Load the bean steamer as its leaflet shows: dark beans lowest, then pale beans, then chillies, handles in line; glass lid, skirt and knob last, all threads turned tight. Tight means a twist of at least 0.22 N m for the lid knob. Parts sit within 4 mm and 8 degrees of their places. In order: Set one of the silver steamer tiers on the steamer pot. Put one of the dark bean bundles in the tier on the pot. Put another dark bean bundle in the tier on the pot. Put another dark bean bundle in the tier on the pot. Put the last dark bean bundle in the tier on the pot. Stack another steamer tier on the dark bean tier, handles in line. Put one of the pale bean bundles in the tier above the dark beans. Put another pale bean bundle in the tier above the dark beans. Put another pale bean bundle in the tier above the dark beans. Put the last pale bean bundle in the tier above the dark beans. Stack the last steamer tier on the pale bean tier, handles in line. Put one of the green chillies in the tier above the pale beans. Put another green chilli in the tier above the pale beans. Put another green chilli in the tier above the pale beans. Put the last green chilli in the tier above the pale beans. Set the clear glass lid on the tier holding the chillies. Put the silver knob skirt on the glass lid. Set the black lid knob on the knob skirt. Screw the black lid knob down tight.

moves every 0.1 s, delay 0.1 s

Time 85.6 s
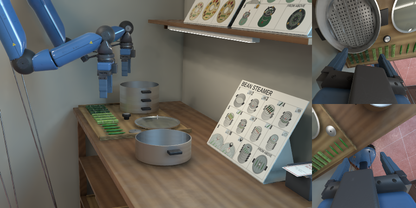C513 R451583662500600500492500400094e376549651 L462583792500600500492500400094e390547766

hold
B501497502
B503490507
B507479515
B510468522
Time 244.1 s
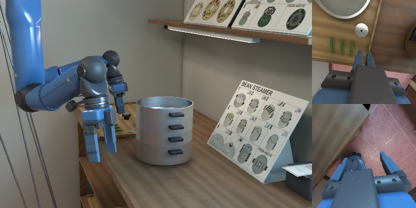C513 R466596521513598488469493405094e403567577 L462611695517598505532500405015e374567682

L486526520
L491522513
L496514507
L499506502
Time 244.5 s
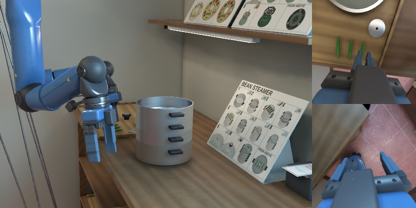C513 R466596521513598488469493405094e403567577 L456622704517598506532500405015e368567681

hold
hold
hold
hold
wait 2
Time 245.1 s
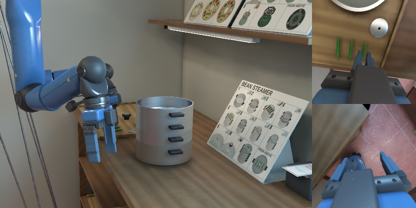C513 R466596521513598488469493405094e403567577 L455624704517598506533500405015e368567681

L500508500500499501511
L500516501
L500518501
L500516500
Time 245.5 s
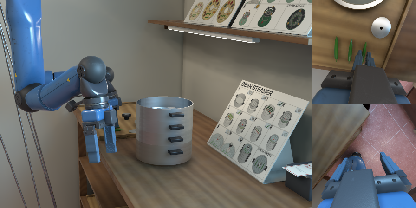C513 R466596521513598488469493405094e403567577 L455629705516599506533500406015e369567681

L500509500
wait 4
L500500500500500500484
hold
hold
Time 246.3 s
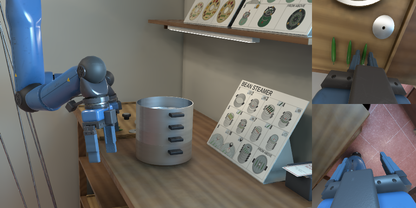C513 R466596521513598488469493405094e403567577 L455632705516599506533500406026e369567681

hold
hold
hold
L500494500
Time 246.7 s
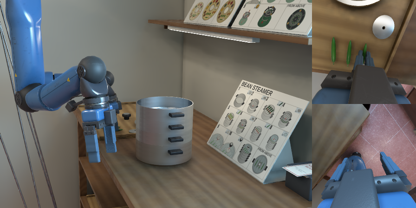C513 R466596521513598488469493405094e403567577 L456632705516599506533500406011e369567681

L500484499
L502476496
L506472490
L512470483
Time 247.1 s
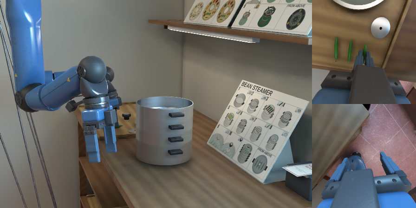C513 R466596521513598488469493405094e403567577 L456626704516598506533500406011e369567681

L516469478
L518469474
L521467470
L523465467
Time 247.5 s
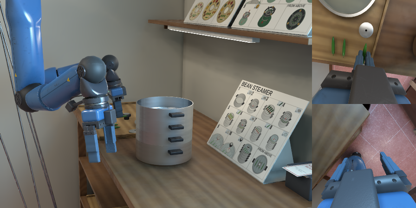C513 R466596521513598488468493405094e403567577 L462612695516598506533501406011e374567682

L523465466
L524466466
L524467466499500499500
L525468465
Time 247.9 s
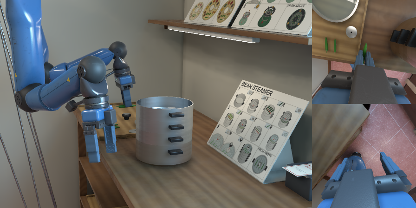C513 R466596521513598488468493405094e403567577 L473597680516598506533501406011e388565680

L526470463500500498500
L526472462500500498500
L527474461499500499500
L528478460499500499500
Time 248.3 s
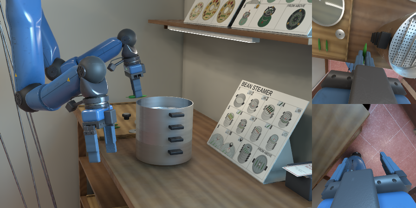C513 R466596521513598488468493405094e403567577 L484583664518598506534500406011e402560674

L528482459
L529487458500500501500
L530492457500500502500
L529497458500500502500
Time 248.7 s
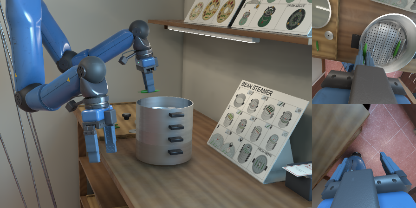C513 R466596521513598488468493405094e403567577 L497576646518598506534500406011e417550665

L527502459
L522507467
L514511479
L507509490
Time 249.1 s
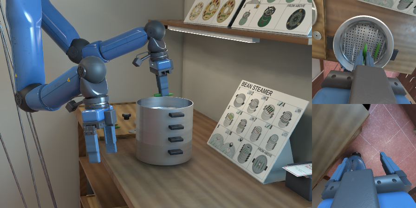C513 R466596521513598488469493405094e403567577 L510577627516599507534501406011e429537654

L503505497
hold
L500500501
hold
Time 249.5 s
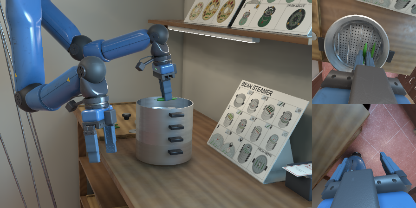C513 R466596521513598488469493405094e403567577 L511579626516598506534500406011e429536653

hold
hold
hold
L498509500500501500500
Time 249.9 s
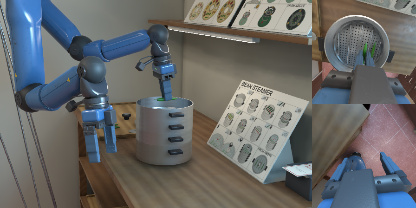C513 R466596521513598488468493405094e403567577 L511579626516598506534500406011e429536654

L497518500
L497523500500501500500
L498524499
L499522499
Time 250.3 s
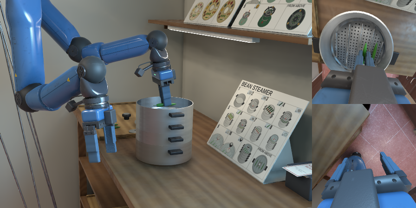C513 R466596521513598488469493405094e403567577 L510585626516598506533500406011e428538654

L500518500
L500510500
hold
hold
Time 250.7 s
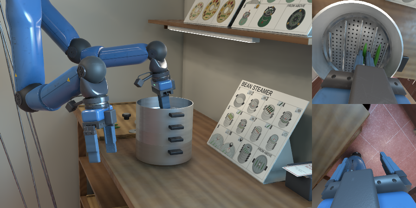C513 R466596521513598488469493405094e403567577 L510593626516598506533500405011e427539654

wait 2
L500500500500500500504
hold
L500493500
L500483500
L500474500
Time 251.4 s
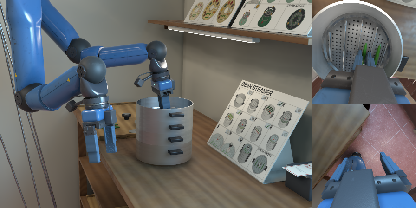C513 R466596521513598488469493405094e403567577 L510591626517598506533500405015e427539654

L500467500
L503468494
L509475482
L512487477
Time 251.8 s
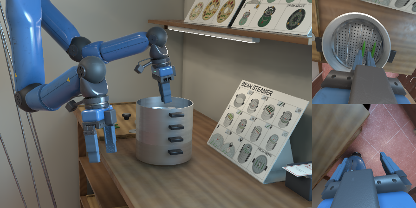C513 R466596521513598488469493405094e403567577 L511579625517598506533500405015e429537653

L510501481
L506508489
hold
hold
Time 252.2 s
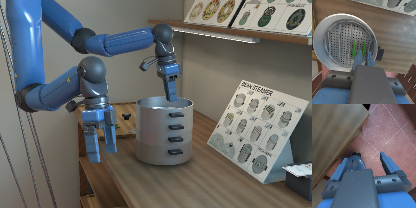C513 R466596521513598488468493405094e403567577 L515578617516598506533501406015e434529648

hold
hold
hold
hold
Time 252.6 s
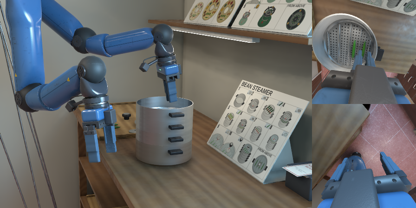C513 R466596521513598488469493405094e403567577 L515578617517598506533500405015e434529648

hold
hold
hold
L500508500
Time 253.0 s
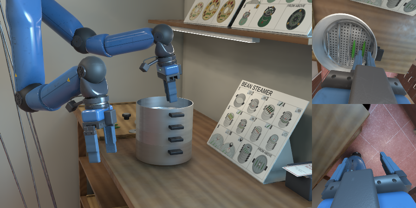C513 R466596521513598488468493405094e403567577 L515578617516598506533500405015e434529648

L500517499
L500519499
L500517499
L500515500
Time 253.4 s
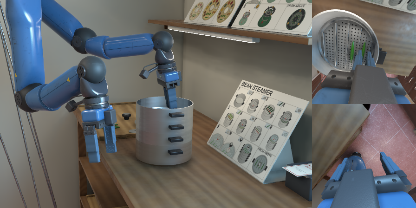C513 R466596521513598488469493405094e403567577 L515585616516598506533500405015e434529648

L499515500
L499515501
L499513500
L500507500
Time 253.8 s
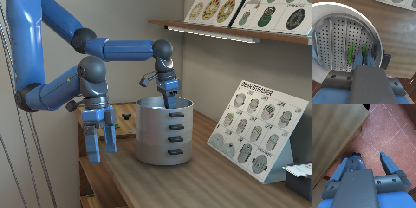C513 R466596521513598488469493405094e403567577 L515592617516598506533500405015e433529648

L500502500
hold
hold
hold
L500500500500500500495
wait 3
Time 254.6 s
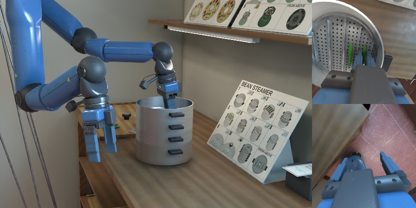C513 R466596521513598488469493405094e403567577 L515593617516598506533500405015e434529648

hold
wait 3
L500499500500500500497
L500498500500500500508
L499498500
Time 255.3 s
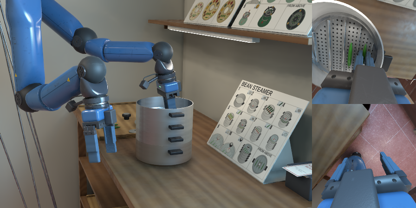C513 R466596521513598488469493405094e403567577 L515593616516598506533500405010e434529648

L498499500
L498500499
hold
L499501500
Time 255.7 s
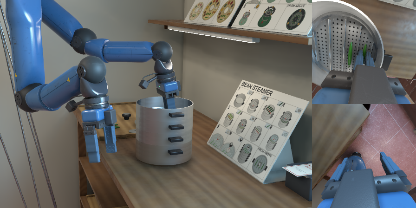C513 R466596521513598488469493405094e403567577 L514593616516598506533500405011e433529648

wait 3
L500500500500500500510
L500500500500500500504
L500499500
hold
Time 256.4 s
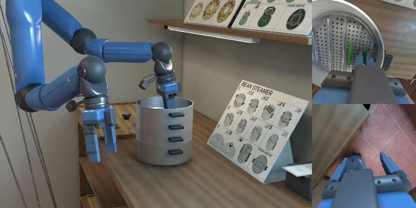C513 R466596521513598488469493405094e403567577 L514593616516598506533500405012e433529648

hold
hold
hold
hold
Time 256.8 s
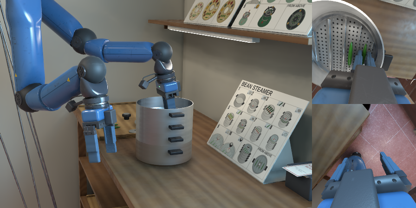C513 R466596521513598488469493405094e403567577 L514593616516598506533500405015e433529648

L500494500
L500484500
L500474501
L499468501
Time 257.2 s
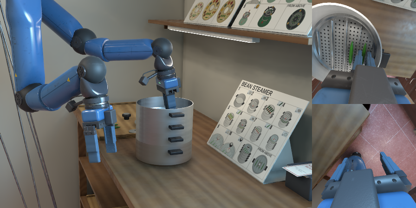C513 R466596521513598488469493405094e403567577 L514588616517598506533500405015e433529648

L495469507
L489477517
L482486530
L475493540
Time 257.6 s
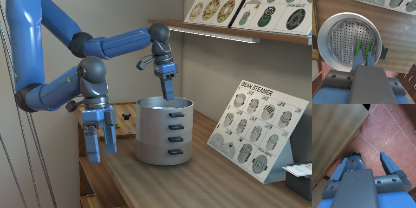C513 R466596521513598488469493405094e403567577 L511576621517598506533500405015e431533650

L472499546
L471502548500500500500
L471506547
L471511547500500499500
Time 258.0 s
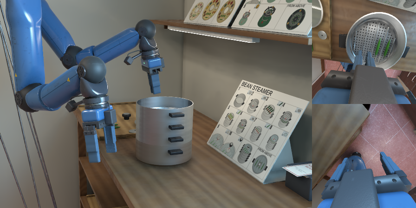C513 R466596521513598488469493405094e403567577 L497576643517598505532499405015e417550664

L472514546
L472517545
L473520544501500501500
L473522543
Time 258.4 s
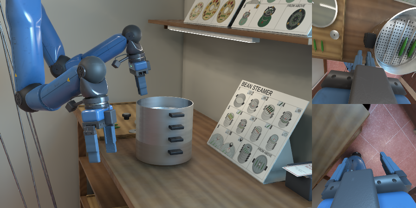C513 R466596521513598488469493405094e403567577 L486582661518598505532499405015e407558672

L474524542501500502500
L474525542
L474526541
L475528540500500500500
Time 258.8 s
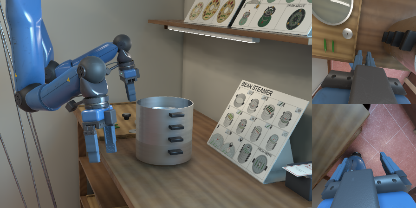C513 R466596521513598488469493405094e403567577 L475593679516598506532500405015e392564679

L475529539
L475529540
L476528540
L476529539
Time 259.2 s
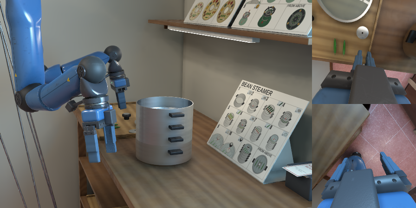C513 R466596521513598488469493405094e403567577 L462607699517598505532499405015e376567682

L477530536
L480529532
L485526525
L490522516
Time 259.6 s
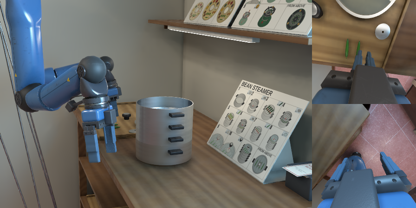C513 R466596521513598488469493405094e403567577 L454619712516599505532499405015e370567682

L495515508
hold
hold
hold
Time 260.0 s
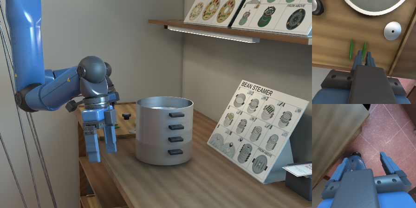C513 R466596521513598488468493405094e403567577 L452624715517598505532500405015e368567681

hold
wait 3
L499508500500500500511
L499517500500499500500
L499519500
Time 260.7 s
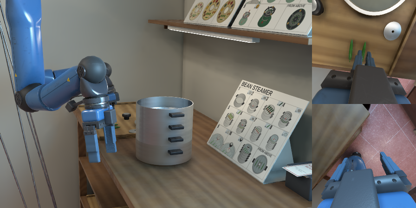C513 R466596521513598488469493405094e403567577 L452625715516598506532500405015e368567681

L499515500
L500509500
hold
hold
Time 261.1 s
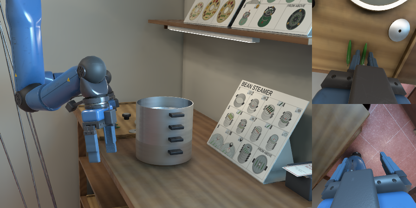C513 R466596521513598488469493405094e403567577 L452632715516598506533500406026e368567681

hold
hold
L499500500500500500484
hold
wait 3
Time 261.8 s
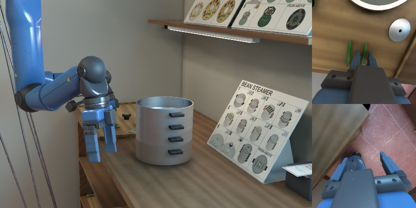C513 R466596521513598488469493405094e403567577 L452632715516598506533500406012e368567681

hold
L500494500
L501484500
L503476495
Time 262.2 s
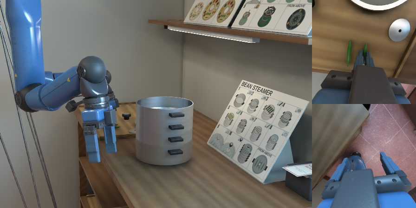C513 R466596521513598488469493405094e403567577 L452631715516598506533500406011e368567681

L508473488
L513473482
L516473477
L520472472
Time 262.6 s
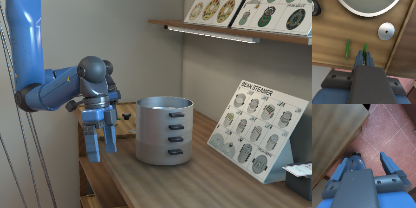C513 R466596521513598488468493405094e403567577 L455620710516598506533500406011e370567682

L523471467
L524470465
L525470464
L525470464
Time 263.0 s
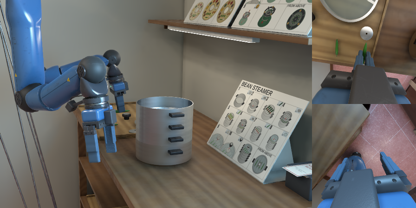C513 R466596521513598488468493405094e403567577 L465607697516598506533500406011e378567682

L525470464
L525471463
L526472463
L526473463
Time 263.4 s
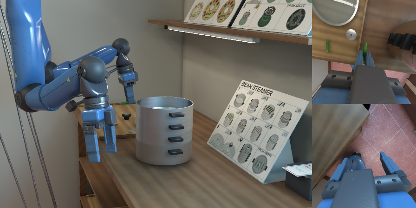C513 R466596521513598488468493405094e403567577 L476594680516598506533500406011e391564680

L526473462500499499500
L526475461
L527477460499500499500
L528480459
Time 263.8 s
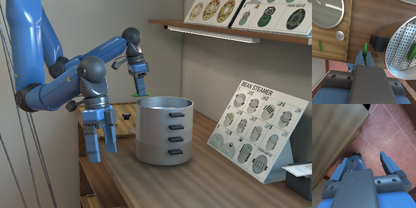C513 R466596521513598488468493405094e403567577 L488582664517598506534500406011e406558673

L529484459
L528490459500500501500
L527497460
L522504467
